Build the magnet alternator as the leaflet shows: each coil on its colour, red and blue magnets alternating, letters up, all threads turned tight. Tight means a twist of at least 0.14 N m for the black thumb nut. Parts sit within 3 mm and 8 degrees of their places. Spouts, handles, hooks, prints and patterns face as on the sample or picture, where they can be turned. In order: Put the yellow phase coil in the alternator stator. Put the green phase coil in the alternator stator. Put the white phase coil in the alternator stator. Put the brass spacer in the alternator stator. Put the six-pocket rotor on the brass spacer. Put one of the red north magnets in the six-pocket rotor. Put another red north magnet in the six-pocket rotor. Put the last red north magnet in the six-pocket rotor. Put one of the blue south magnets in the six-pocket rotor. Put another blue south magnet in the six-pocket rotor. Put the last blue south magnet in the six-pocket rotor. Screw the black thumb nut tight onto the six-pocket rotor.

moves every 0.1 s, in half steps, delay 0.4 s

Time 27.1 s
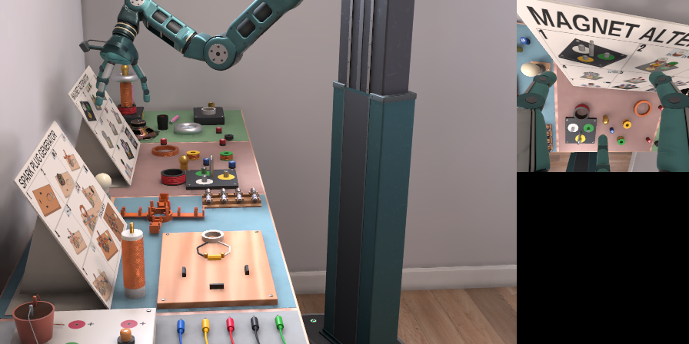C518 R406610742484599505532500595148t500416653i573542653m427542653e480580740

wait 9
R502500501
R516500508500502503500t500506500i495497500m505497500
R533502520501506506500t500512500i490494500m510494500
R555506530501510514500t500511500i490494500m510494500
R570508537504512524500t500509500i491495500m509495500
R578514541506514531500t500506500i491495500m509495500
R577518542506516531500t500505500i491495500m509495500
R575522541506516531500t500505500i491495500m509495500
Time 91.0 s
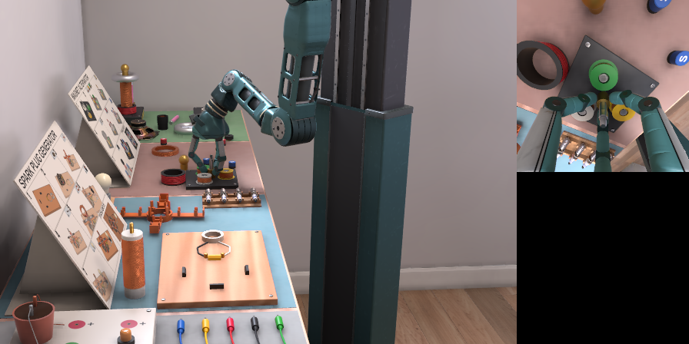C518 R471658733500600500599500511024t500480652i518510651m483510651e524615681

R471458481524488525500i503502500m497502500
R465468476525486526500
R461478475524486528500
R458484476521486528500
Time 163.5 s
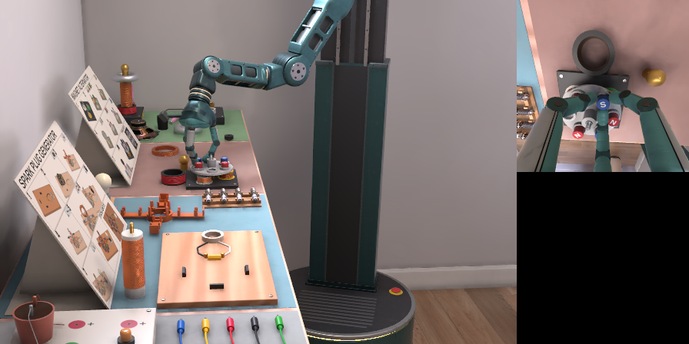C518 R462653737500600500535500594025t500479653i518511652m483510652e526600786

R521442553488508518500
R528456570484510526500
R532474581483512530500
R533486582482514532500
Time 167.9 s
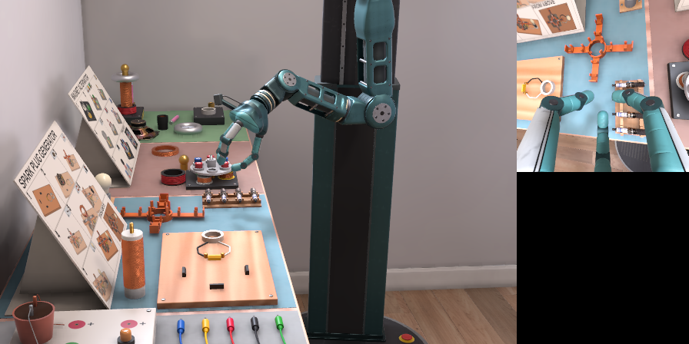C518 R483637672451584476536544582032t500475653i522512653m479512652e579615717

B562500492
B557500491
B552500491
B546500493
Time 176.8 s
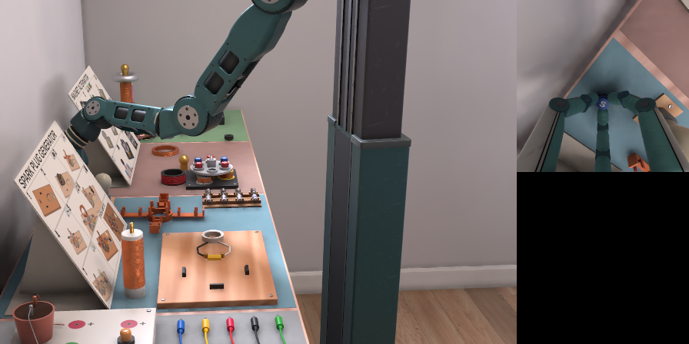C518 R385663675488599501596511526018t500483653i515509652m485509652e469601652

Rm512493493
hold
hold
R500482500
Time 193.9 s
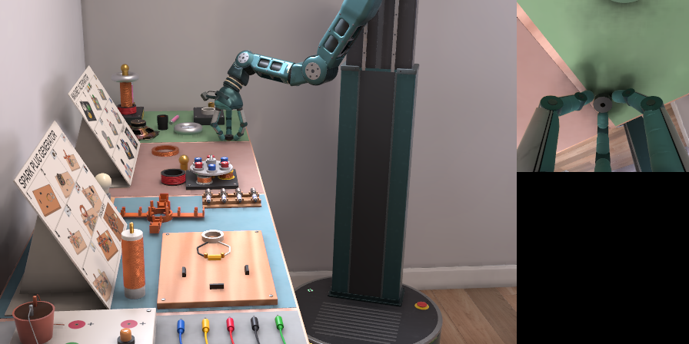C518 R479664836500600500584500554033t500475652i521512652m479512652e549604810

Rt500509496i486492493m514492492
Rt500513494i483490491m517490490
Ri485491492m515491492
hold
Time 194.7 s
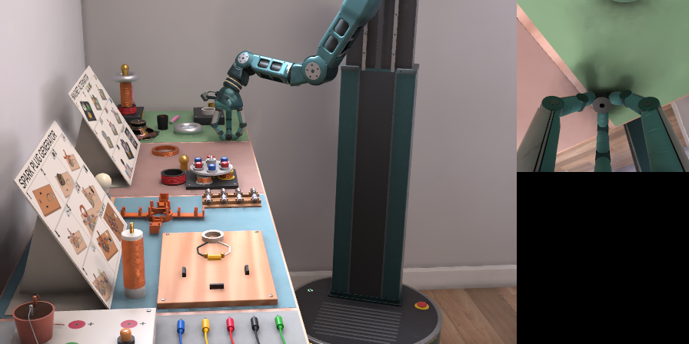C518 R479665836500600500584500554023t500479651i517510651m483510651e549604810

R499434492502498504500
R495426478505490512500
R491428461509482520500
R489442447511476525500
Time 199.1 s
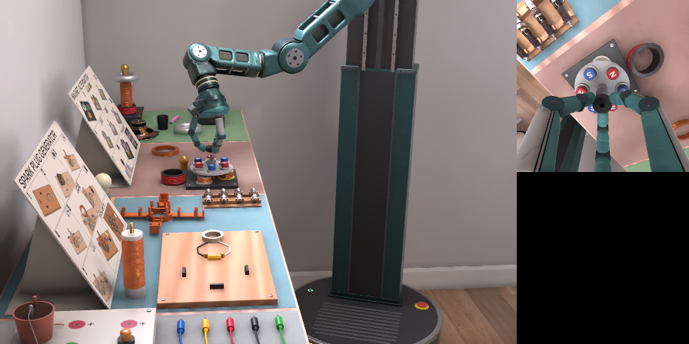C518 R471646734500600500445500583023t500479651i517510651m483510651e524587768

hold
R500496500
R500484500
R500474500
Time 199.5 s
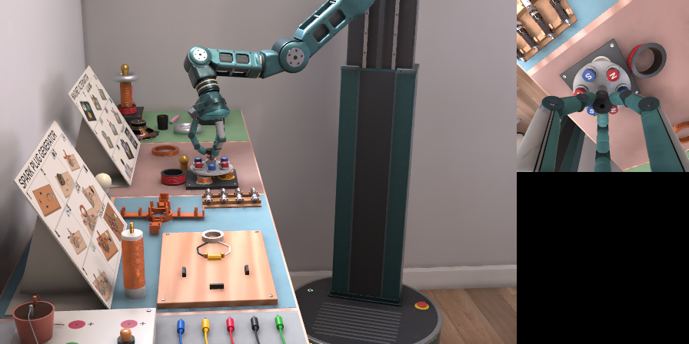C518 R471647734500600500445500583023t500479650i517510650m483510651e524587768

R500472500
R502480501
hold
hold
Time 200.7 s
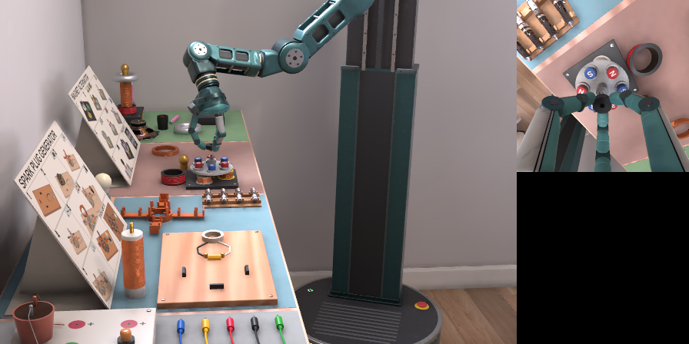C518 R471644733500600500444500583023t500479651i517510650m483510651e524587768

hold
hold
hold
R502502501500540500500t500517492i479488487m520488488
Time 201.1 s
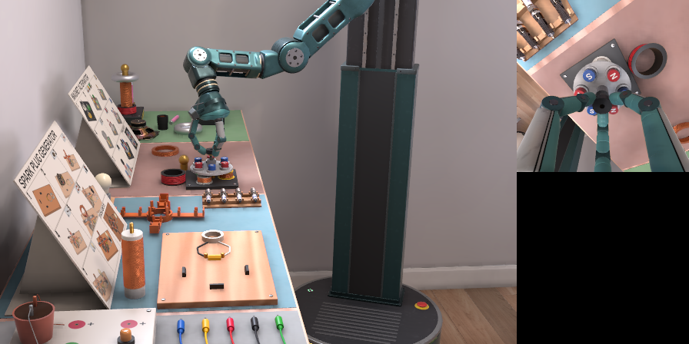C518 R471647733500600500444500583023t500479651i517510650m483510651e524587768

R502502501500578500500t500518491i477487486m522487486
R500502503500596500500m522487486
R500502503500598500500m522487486
R502502501500598500500
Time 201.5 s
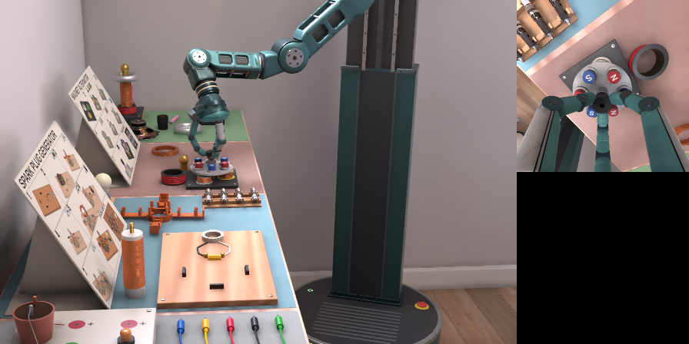C518 R471648733500600500446500584023t500479651i517510651m484510651e526589768

R502502501500598500500
R499502502500598500500
R499502502502592501500t500514493i483490490m517490490
R499502502500572503500t500505498i494497497m506496497
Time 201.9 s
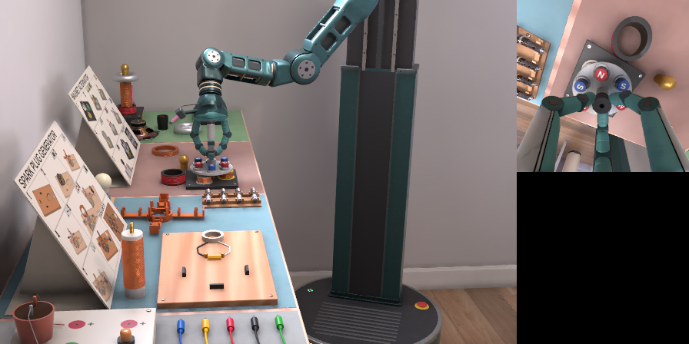C518 R471648733500600500511500599023t500479651i517510650m484509651e537599771

R499502502500542503500t500499500i501500500m499500500
R499502502502480501500t500498500i501501500
R499502502501422498500i501501500m499500500
R499502502501390498500
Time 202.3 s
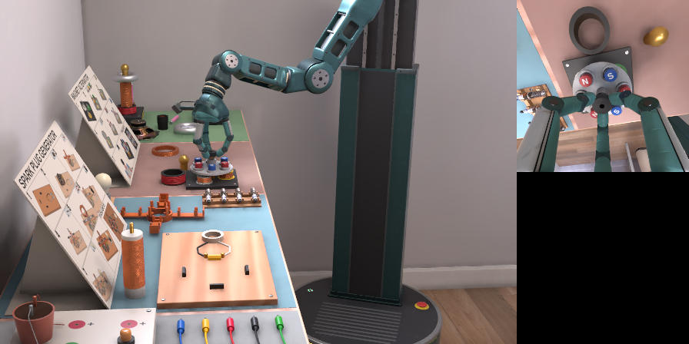C518 R471648733500600500570500571023t500479651i517510650m483510651e544603770

R499500502500384500500
R500500500497382500500
R500498500498384499500
R500498500498384499500
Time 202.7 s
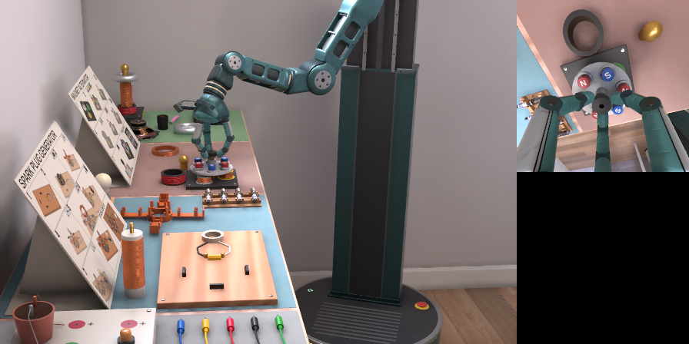C518 R471648733500600501551499586027t500476651i518511651m481511651e540601771

R500498500498390499500t500497501i501501502m500500501
R501494498498416499500i499500502m502499502
R500492497500454500500t500497501i503502501m502499501
R500494497500520500500t500504499i495497498m504497498
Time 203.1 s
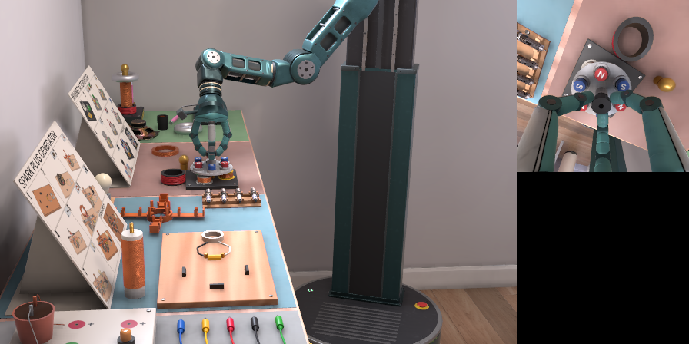C518 R471648734500600501470499595028t500475651i519511651m481511651e527591769

R500498500500580500500t500514495i484491491m515491491
R503500500500610500500t500522491i475485485m524486484
R501498498500614500500t500520491i476486485m525486483
R501498498500614500500
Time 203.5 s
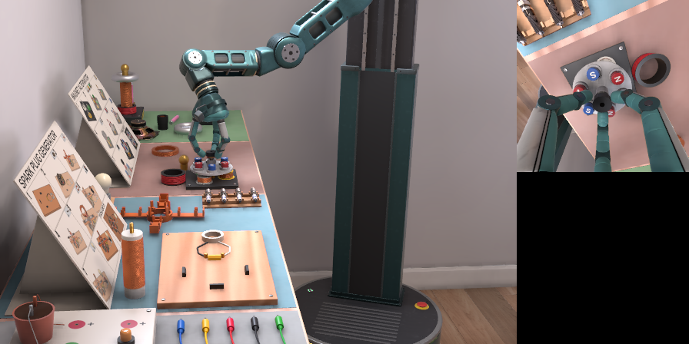C518 R471647733500600500429500570030t500473652i520512652m482510653e522585767

R500498497499616502500
R500498497500616503500t500520490m524486484
R500496497500610503500t500515493i483490490m519489489
R497496497499584502500t500505498i494497497m507496497
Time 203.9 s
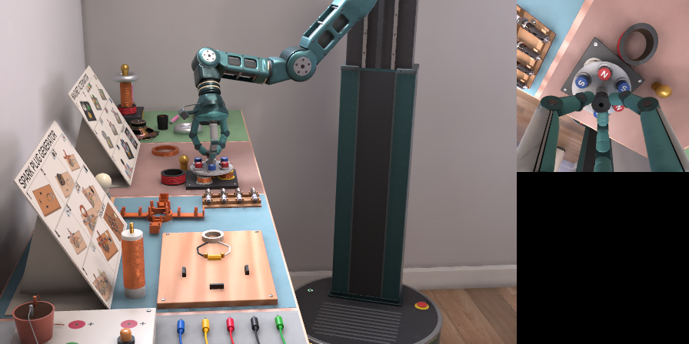C518 R471647734501600500498500600023t500477651i516509650m484509651e535598771

R497496497500546500500t500499500i501500500m499500500
R496498499502480501500t500498500
R497498500502420501500t500498500i501500499m499501499
R497500500500390500500i500500499
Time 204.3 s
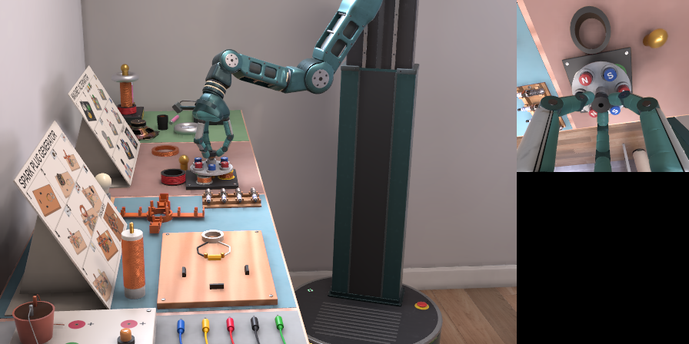C518 R472647733500600500570500571023t500477651i516509651m484509651e544604770

R497500500500382500500
R498500499500382500500t500501500
R500500500500382500500t500502500
R500500500500384497500m501499500
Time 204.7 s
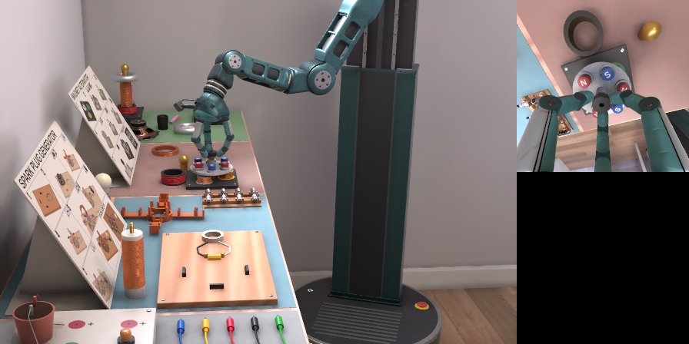C518 R471647733500600500551500586028t500475651i518510651m482511652e540601771

R500498500500390497500t500500501i501501502m498501501
R501498498500416497500t500501500i499499501m502499500
R501498498498454499500t500510496i488493495m513493494
R500500500500520500500t500519491i477487486m524486486
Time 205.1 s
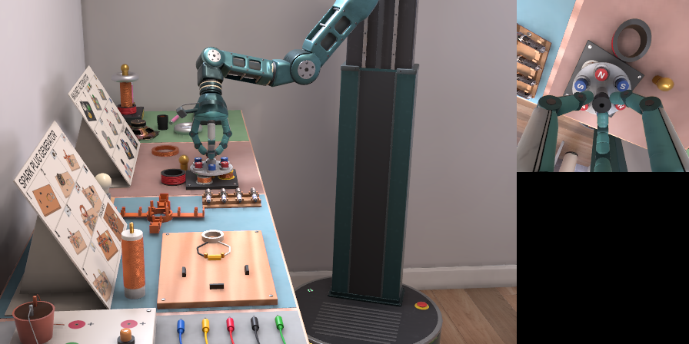C518 R471647733499600500470499595028t500475651i518511650m481511651e527591769

R502500501500578500500
R502498501500610500500t500516493i480489488m520488488
R500498500500616500500t500517492i479488487m521488487
R500498500500616500500t500519491i477487485m523487485
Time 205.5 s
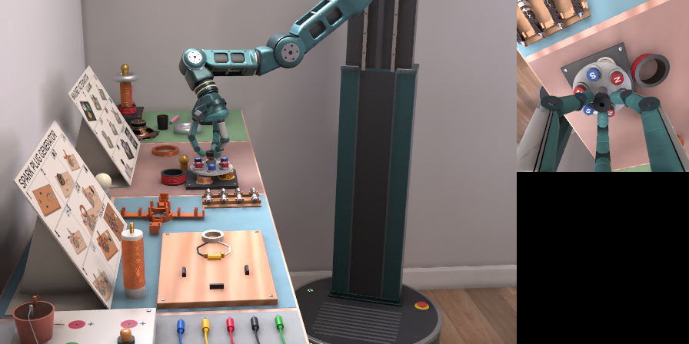C518 R471647733500600500429500571024t500478651i517510651m483510651e522585766

R500498500499614502500
R500498500500614503500
R498498499502610501500t500514494i482490490m518489490
R498498499499584502500t500505498i494496497m507496497
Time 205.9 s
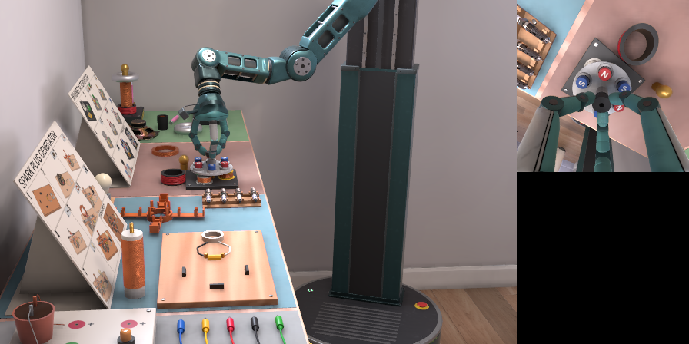C518 R471647733501600500498500600023t500478651i516509651m484509651e535597771

R497498500499546502500t500499500i501500500m499500500
R497498500500480500500t500498500
R499500502501420498500t500498500i501501500m499500500
R499500502501390498500m500500499
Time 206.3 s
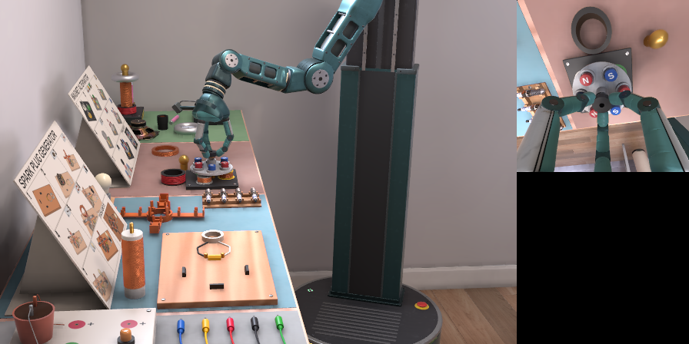C518 R471647733500600500570499571023t500479651i516510651m483510651e544603770

R500500500500384500500
R500500500498382499500m501499499
R500500500498380499500t500501500m502499499
R501500498498382499500
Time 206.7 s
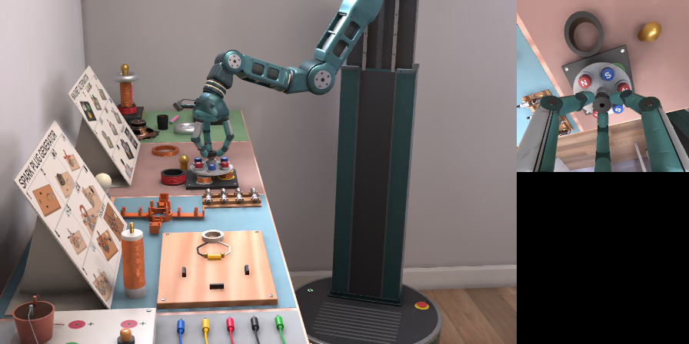C518 R471647733500600500551500586028t500476651i518510651m481511652e540601771

R501500498500390497500t500497501i500500501m497502501
R503498500500416497500t500501500i498499500m502499500
R503498500498446499500t500510496i487492493m513493494
R503500500498474499500t500519492i477487486m523487487
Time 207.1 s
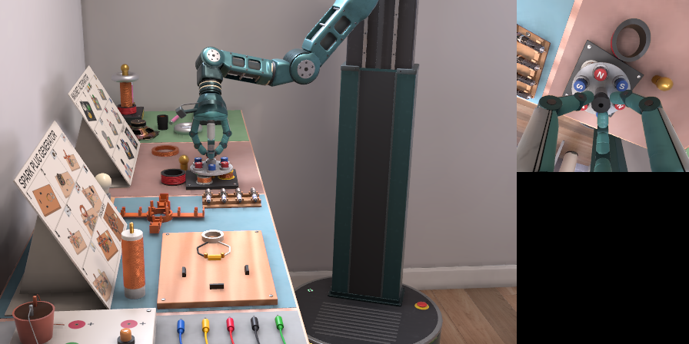C518 R471647733499600501470499595028t500475651i518511651m481511651e527591769

hold
Rt500512495i483490491m514492493
Rt500514494i481489489m516491491
R501498498500508500500t500517492i477487486m520489488
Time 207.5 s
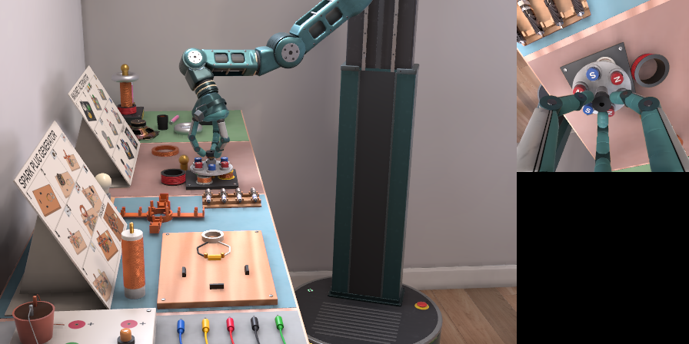C518 R471647733500600500425500567024t500477651i517510651m484509650e520582765

R501498498502546501500t500518491i476486484m522488486
R500498500502588501500
R500498500500612500500t500515493i479488487m519489489
R500498500499616502500t500517492i478487486m520489488
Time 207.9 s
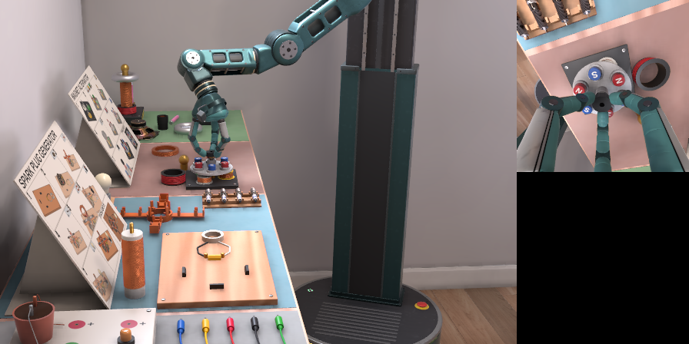C518 R471647733500600500425500566023t500478651i517510651m484509650e520582765

R500498500499616502500t500518491i477486485m522488486
R500498500499614502500
R498498499500614500500
R498498499500610500500t500514494i482490490m517491491
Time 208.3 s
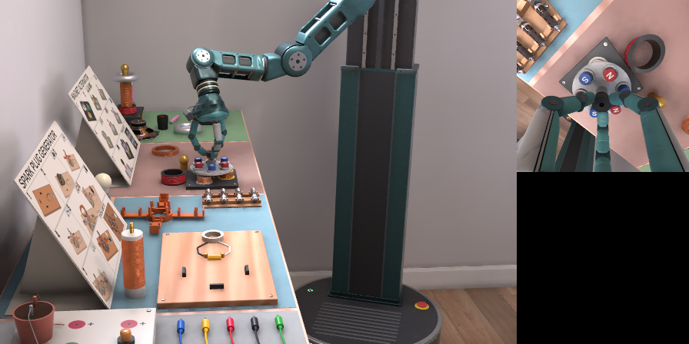C518 R471647733501600501478500597023t500478651i516509651m484509650e532595770

R498498499500584503500t500505498i494496497m506497497
R497498500500546503500t500499500i501500500m499500500
R497500500500480500500t500498500
R497500500501420498500t500498500i501500500m499500500
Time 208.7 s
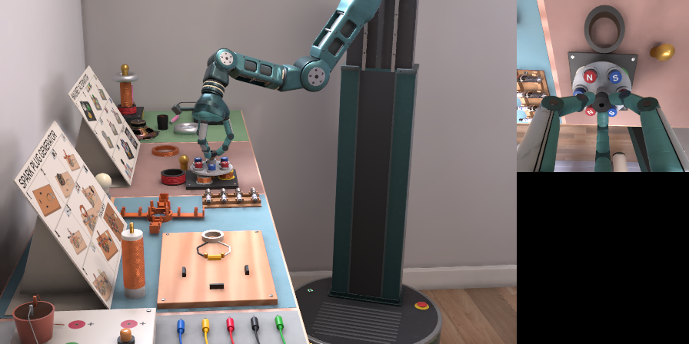C518 R471647733501600500557499582023t500478651i516509651m484509650e543603770

R499500502501390498500
R500500500500382500500
R500500500498382499500t500501500m501499499
R500500500498382499500m502499499
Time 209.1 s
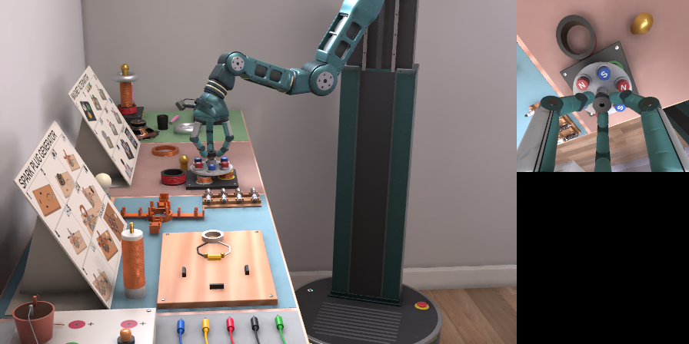C518 R471647733500600500567500574027t500476651i518510651m481511651e542602770

R501500498498384499500m501499499
R501500498500390497500t500497501i500500501m497502501
R501498498500416497500t500501500i497498499m502499500
R501498498498454499500t500510496i486492493m512493494
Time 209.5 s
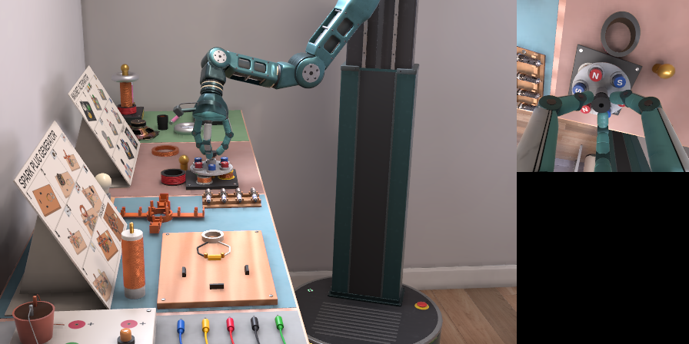C518 R471647733499600501491499600028t500476651i518510651m481511651e531594770

R501500498500520500500t500519491i477486485m523487487
R503500500500578500500t500514494i481489489m516491491
R503498500500608500500t500512495i484490491m514492493
R503498500500616500500t500514494i481489489m516491491
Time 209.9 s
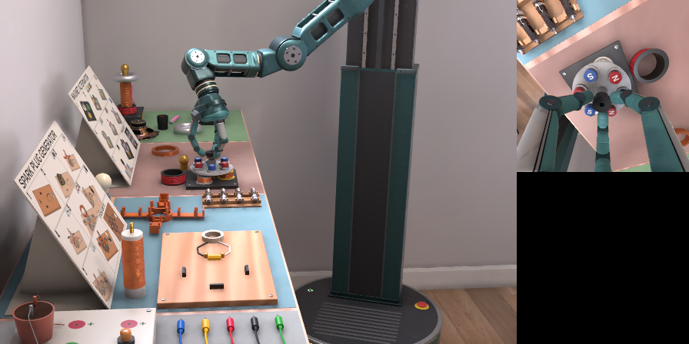C518 R471647733500600500430500571028t500475652i518510652m481511651e521583766

R501498498500616500500t500517492i479487486m518489489
R501498498499616502500t500519491i476486484m521488487
R500498497499614502500
R498498499499608502500t500514494i482489490m516491491
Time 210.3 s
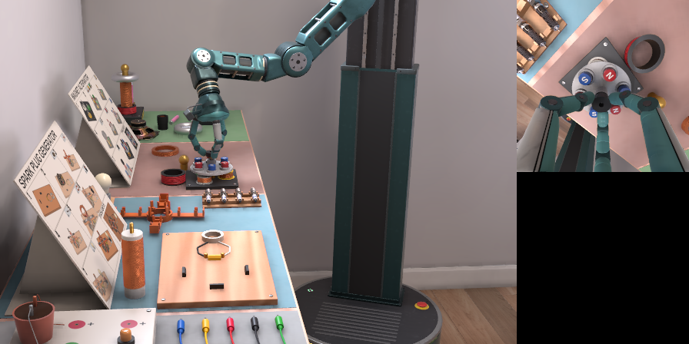C518 R471647734500600501477499597023t500477651i517510651m484509650e532595770

R497498497500584503500t500505498i494496497m506497497
R497498497502546501500t500499500i501500500m499500500
R497498500500480500500t500498500
R497500500501422498500i500500499m500500499
